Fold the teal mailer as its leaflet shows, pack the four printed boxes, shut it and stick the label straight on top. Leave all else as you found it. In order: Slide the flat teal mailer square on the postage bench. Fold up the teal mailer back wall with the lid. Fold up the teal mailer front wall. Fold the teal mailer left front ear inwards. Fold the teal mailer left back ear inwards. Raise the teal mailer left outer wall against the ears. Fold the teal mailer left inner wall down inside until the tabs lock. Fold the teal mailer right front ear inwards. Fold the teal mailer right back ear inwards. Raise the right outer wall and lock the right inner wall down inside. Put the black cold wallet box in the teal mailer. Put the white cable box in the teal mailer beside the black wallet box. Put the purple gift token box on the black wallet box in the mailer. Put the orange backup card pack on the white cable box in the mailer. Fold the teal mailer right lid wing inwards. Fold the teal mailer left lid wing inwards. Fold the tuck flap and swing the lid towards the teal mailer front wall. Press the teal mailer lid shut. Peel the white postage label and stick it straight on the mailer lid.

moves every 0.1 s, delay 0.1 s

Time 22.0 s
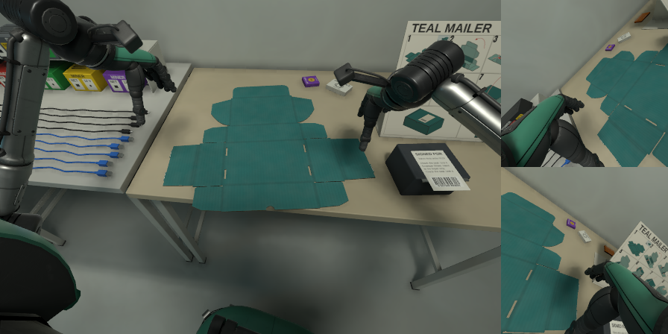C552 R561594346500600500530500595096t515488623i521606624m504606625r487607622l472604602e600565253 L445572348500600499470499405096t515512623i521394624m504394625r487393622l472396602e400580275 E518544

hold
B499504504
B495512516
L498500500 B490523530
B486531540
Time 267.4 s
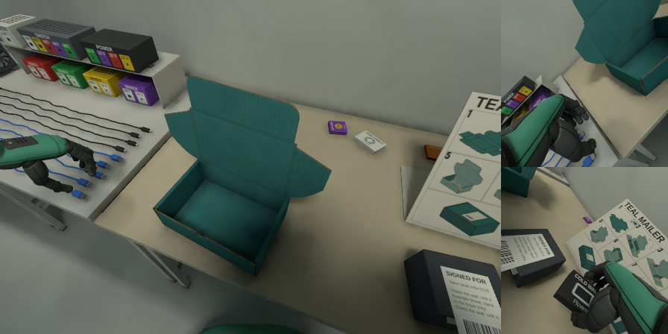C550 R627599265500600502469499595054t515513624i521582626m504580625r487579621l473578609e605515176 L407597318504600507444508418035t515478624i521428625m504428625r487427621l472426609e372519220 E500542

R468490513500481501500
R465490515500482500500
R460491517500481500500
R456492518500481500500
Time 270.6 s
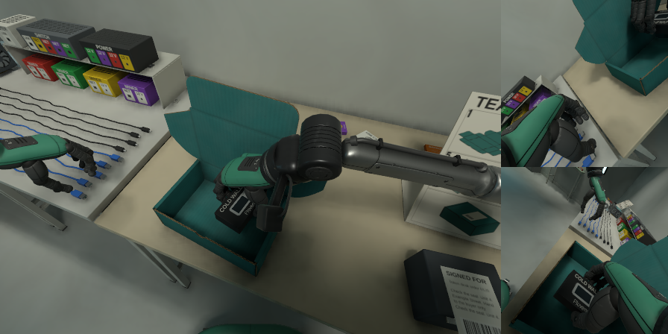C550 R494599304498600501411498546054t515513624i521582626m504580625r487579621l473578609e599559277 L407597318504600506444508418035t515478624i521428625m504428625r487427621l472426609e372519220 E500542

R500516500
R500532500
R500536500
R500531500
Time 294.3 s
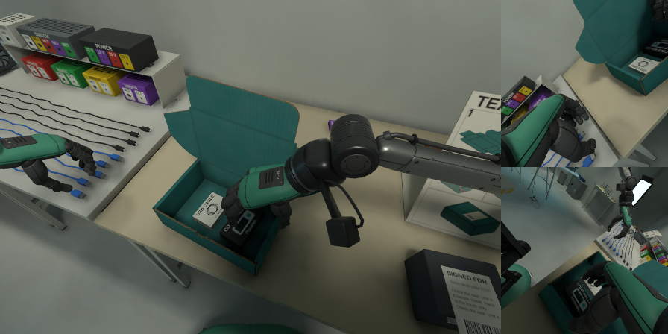C550 R507598292498600501400498503074t515502625i521591625m505591626r488591621l473589609e611554266 L407596318504600506444508418035t515478624i521428625m504428625r487427621l472426609e372519220 E500542

R548500476499487500500
R551500484
R553500495499502500500
R554499504499508500500
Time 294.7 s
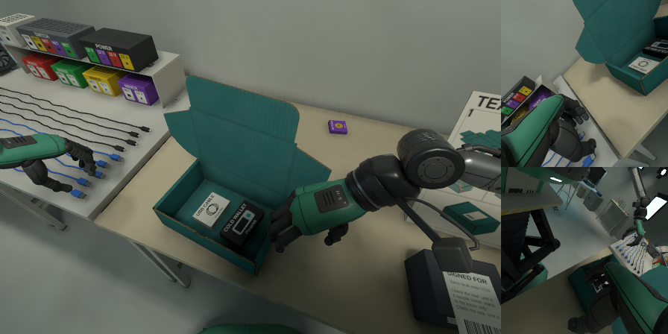C550 R528597285498600500400498493074t515502625i521591625m505591626r488591621l473589609e623544246 L407596318504600507444508418035t515478624i521428625m504428625r487427621l472426609e372519220 E500542

R554499509499512500500
R554499511500514499500
R553499511500514499500
R553498511500513500500e500480463
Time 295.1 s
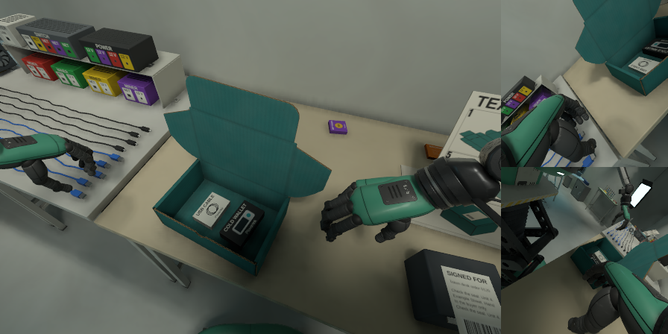C550 R551597289498600501401498512074t515502625i521591625m505591626r488591621l473589609e627531226 L407596318504600507444508418035t515478624i521428625m504428625r487427621l472426609e372519220 E500542

R553498512499514500500
R549499516499515500500
R537501525500516499500
R523502534500518499500
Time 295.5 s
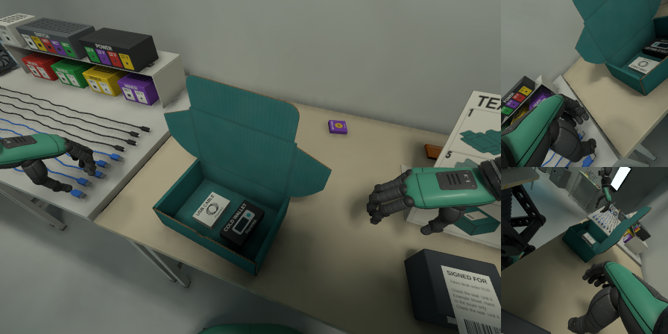C550 R571597297498600501406498533074t515502625i521591625m505591626r488591621l473589609e627527217 L407596318504600507444508418035t515478624i521428625m504428625r487427621l472426609e372519220 E500542

R507503543500519499500
R496504547500519500500
R492504549500518500500
R492505550500518499500
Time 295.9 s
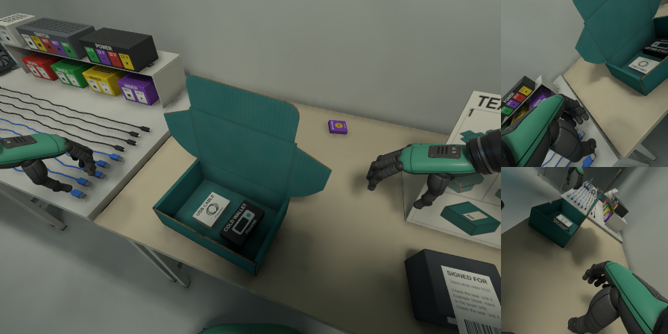C550 R572598315498600500418498558074t515502625i521591625m505591626r488591621l473589609e627534229 L407596318504600507444508418035t515478624i521428625m504428625r487427621l472426609e372519220 E500542

R494507550501519499500
R496508549501519500500
R497509549501519500500
R498510549501519499500e488516535
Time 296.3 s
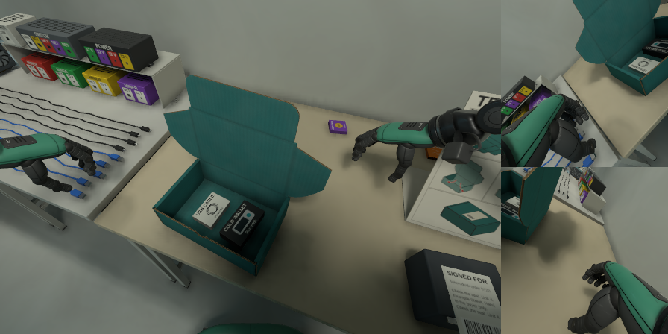C550 R571602336498600500437499578074t515502625i521591625m505591626r488591621l473589609e624543244 L407596318504600507444508418035t515478624i521428625m504428625r487427621l472426609e372519220 E500542

R499510549501519499500
R499509549501519499500
R498510549501519500500
R498510549501519500500
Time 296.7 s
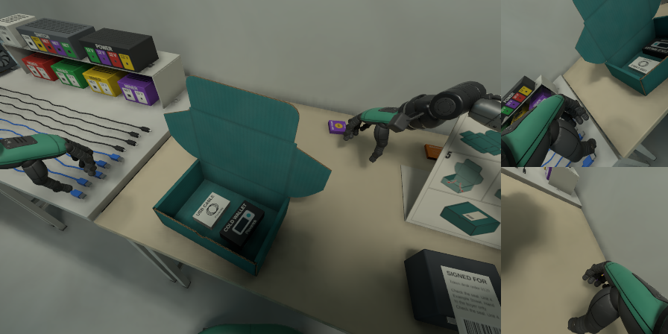C550 R571607357499600501461499592074t515502625i521591625m505591626r488591621l473589609e617549259 L407597318504600507444508418035t515478624i521428625m504428625r487427621l472426609e372519220 E500542

R499510549501519499500
R499510549501519499500
R498509549502519499500e466506536
R498509549501519499500e460504537
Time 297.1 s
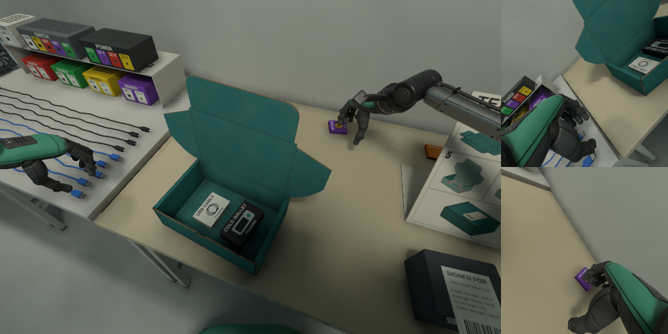C550 R571611378499600501488499599074t515502625i521591625m505591626r488591621l473589609e604554274 L407597318504600507444508418035t515478624i521428625m504428625r487427621l472426609e372519220 E500542

R499509550501519499500e452503538
R498509543501517499500e451501533
R498504525502510499500
hold
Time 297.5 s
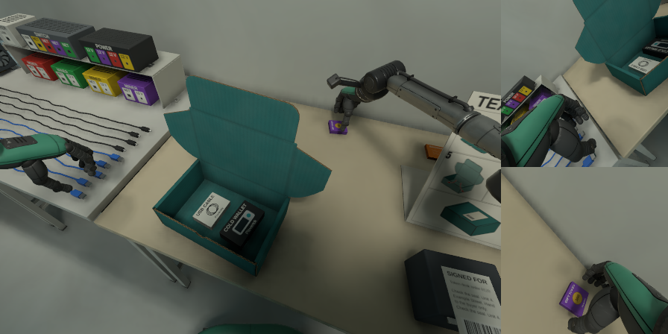C550 R571615394500600501510499599074t515502625i521591625m505591626r488591621l473589609e587554287 L407597318504600506444508418035t515478624i521428625m504428625r487427621l472426609e372519220 E500542

hold
R499499500
R499500501500500500500
hold
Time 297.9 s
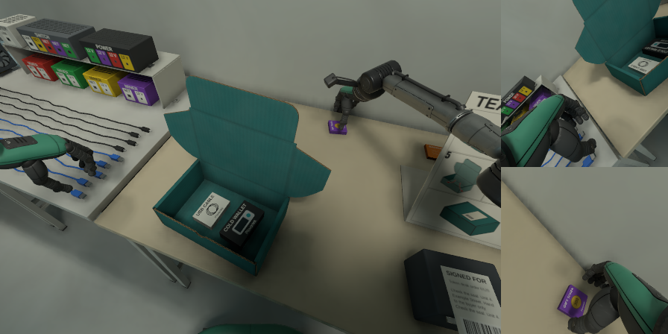C550 R571615394500600502511498599074t515502625i521591625m505591626r488591621l473589609e586554287 L407597318504600507444508418035t515478624i521428625m504428625r487427621l472426609e372519220 E500542

hold
R501508499500498500500t500498500i500503500m499502500r500503500l499506498
R502516498500497500500
R501520499
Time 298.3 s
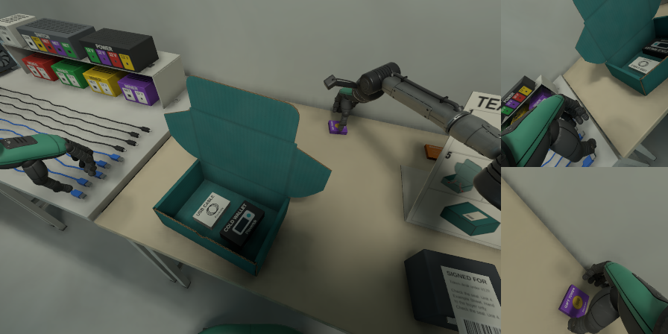C550 R571618394500600502508498600077t515501625i521593626m504593626r488594621l473593608e585556287 L407597318504600507444508418035t515478624i521428625m504428625r487427621l472426609e372519220 E500542

R500517500
R500511500
hold
hold
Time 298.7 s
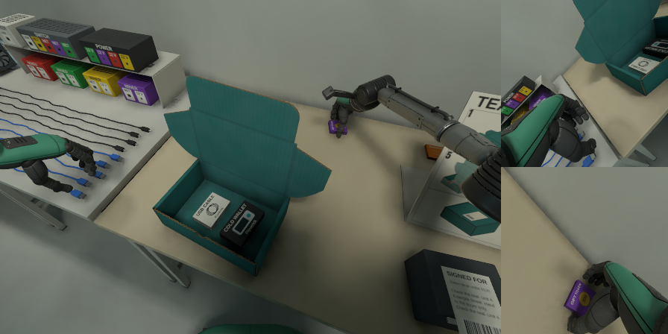C550 R571623394500600502508498600078t515500625i521593625m504593626r488594621l472595607e583558287 L407597318504600506444508418035t515478624i521428625m504428625r487427621l472426609e372519220 E500542

hold
Rt500504500i500495500m500496500r500494500l500496502
hold
Rt500504500i500495500m500496500r500494500l500496501
Rt500504500i500495500m500495500r500494500l500495501
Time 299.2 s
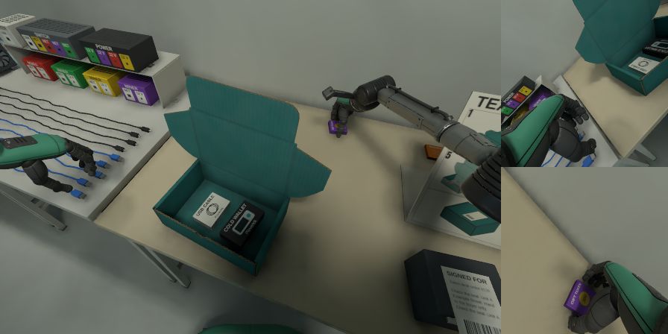C550 R571623394500600502508498600070t515504625i521588625m504589626r488588621l472591609e583558287 L407597318504600506444508418035t515478624i521428625m504428625r487427621l472426609e372519220 E500542

Rt500504500i500495500m500495500r500495500l500493501
Rt500504500i500495500m500495500r500495500l500494500
Rt500504500i500495500m500495500r500495500l500495500
Rt500504500i500495500m500494499r500495500l500496500
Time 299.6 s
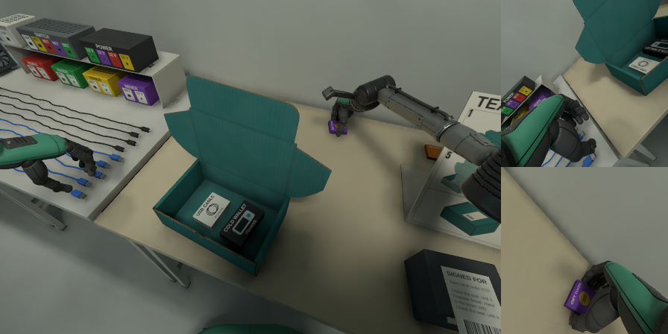C550 R571623394500600502508498600059t515509625i521582625m504583626r488582621l473583609e583558287 L407597318504600506444508418035t515478624i521428625m504428625r487427621l472426609e372519220 E500542

Rt500504500i500495500m500494499r500495500l500495500
Rt500504500i500495500m500495500r499495500l500495500
Rt500499500i500499500m500495500r499495500l500495500
Rt500503500i500499500m501500500
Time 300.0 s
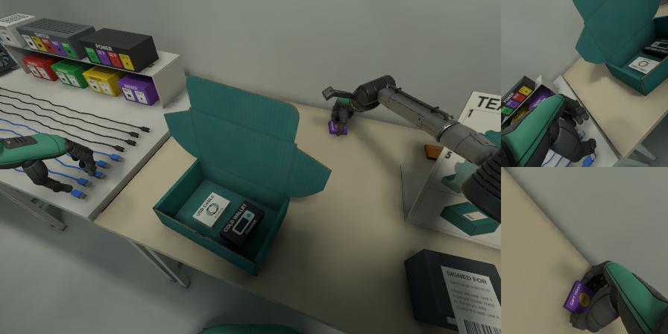C550 R571623394500600502508498600053t515510625i521578626m504577626r487576621l473577609e583558287 L407597318504600506444508418035t515478624i521428625m504428625r487427621l472426609e372519220 E500542

Rt500508499i500497499m500501499r501500500
Rt500514499i500495499m500500499r501500500
R500492500i499494499m500498499
R500478500t500513499i499492500m500495500l500499500
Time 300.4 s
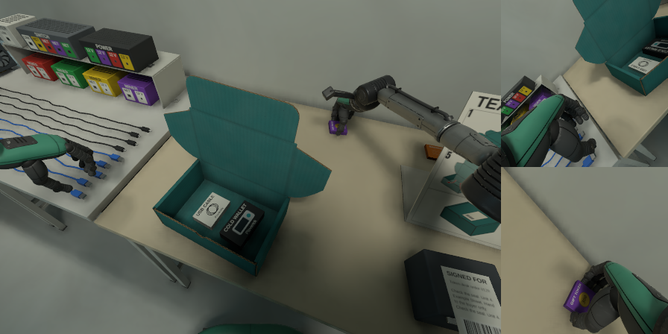C550 R571622394500600502508498600051t516512624i521578625m504578625r488577622l473575609e584557287 L407597318504600506444508418035t515478624i521428625m504428625r487427621l472426609e372519220 E500542

R500472488500495500500
R498479467500488500500i500492499
R499486451500483500500m500496499e553495463
R499488446500480501500
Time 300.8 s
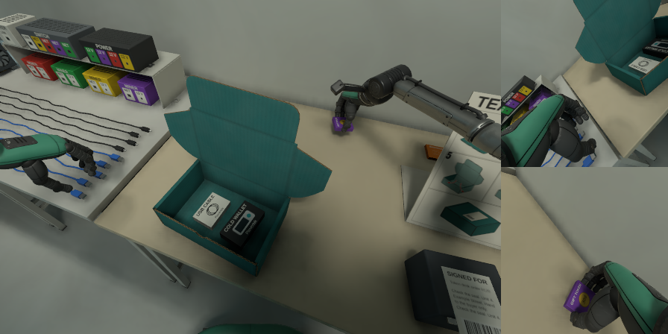C550 R571613383501600502494498600051t516512624i521578625m504577626r488576622l473574609e600555278 L407597318504600506444508418035t515478624i521428625m504428625r487427621l472426609e372519220 E500542

R498489446499479501500
R497490446499480501500
R497489446499480501500
R497488446499480501500
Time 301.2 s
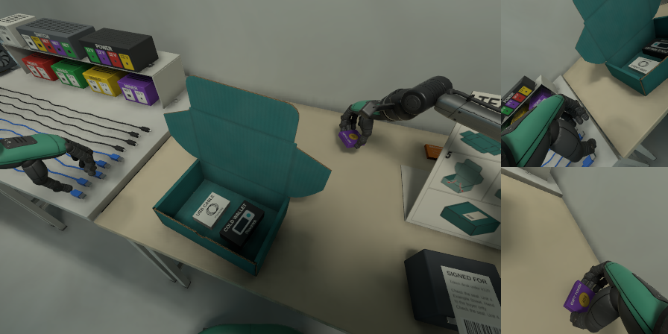C550 R570608360500600503465498594051t516512624i521578625m504577625r488576622l473574609e615551261 L407597318504600506444508418035t515478624i521428625m504428625r487427621l472426609e372519220 E500542

R498488447499480500500
R498489447499480500500
R497489447499480501500
R497488447499480501500
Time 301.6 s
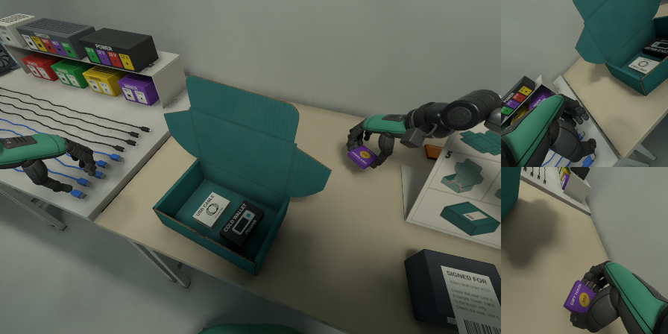C550 R569603338500600502440498580051t516512624i521578625m504577625r488576622l473574609e624544245 L407596318504600506444508418035t515478624i521428625m504428625r487427621l472426609e372519220 E500542

R497487447499480501500t499513499
R497487447499480501500
R496487447499480501500
R496486447499480500500
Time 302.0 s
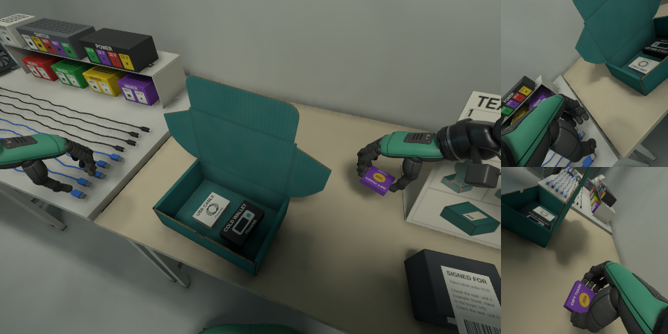C550 R568598315499600502419498559051t515512624i521577625m504577625r488576622l473574609e627534230 L407596318504600506444508418035t515478624i521428625m504428625r487427621l472426609e372519220 E500542

R494487448499480500500e500481467
R491488450499480501500e498485470
R482491458500480501500e498493482
R470496468499480500500
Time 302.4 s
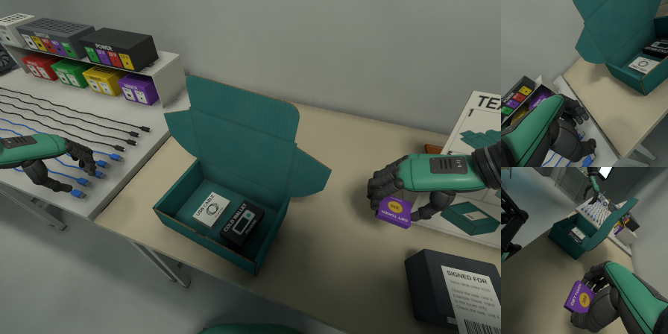C550 R563593295499600502406498534051t515512624i521577625m504577625r488576622l473574609e627527218 L407596318504600507444508418035t515478624i521428625m504428625r487427621l472426609e372519220 E500542

R458501477499480500500
R450505485499480500500
R446506490499482500500
R444506492500484501500
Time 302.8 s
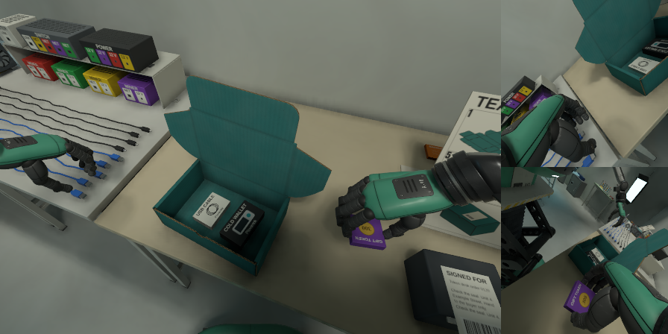C550 R543594287499600500400499506051t515512624i521577625m504577625r488576622l473574609e627535232 L407597318504600506444508418035t515478624i521428625m504428625r487427621l472426609e372519220 E500542

R445505499
R446504508500502500500
R449503516500511500500
R454503521500517500500
